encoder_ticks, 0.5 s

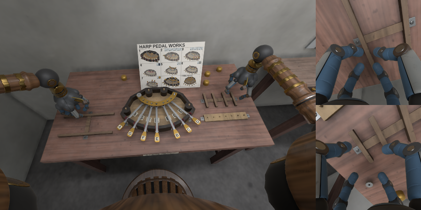R joints 74 61 -86 89 62 -93 0, 642 -551 71, 0 1 -100, 97 23 0, 92, tips 0 -63 179, 54 0 179, 0 49 179, -51 0 179. L joints 69 94 -121 113 -100 60 -110, 554 421 78, 0 -1 -100, -91 -41 0, 38, tips 0 29 179, 29 0 179, -1 -29 178, -28 0 179. Torso joints 409. Base. Head -4 58. Camera 105 -6 818, 52 -4 -85, -8 -100 0
2892,2747,1069,3057,2750,994,2043,92,0,-63,179,54,0,179,0,49,179,-51,0,179,2837,3116,671,3339,915,2725,795,38,0,29,179,29,0,179,-1,-29,178,-28,0,179,409,0,0,2048,1998,2709

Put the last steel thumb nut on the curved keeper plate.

2832,2768,1092,2950,2762,1022,1947,51,0,-37,178,35,0,179,0,32,178,-34,0,178,2838,3116,671,3339,915,2725,795,38,0,28,179,28,-1,179,0,-29,178,-28,1,178,409,0,0,2048,1998,2709
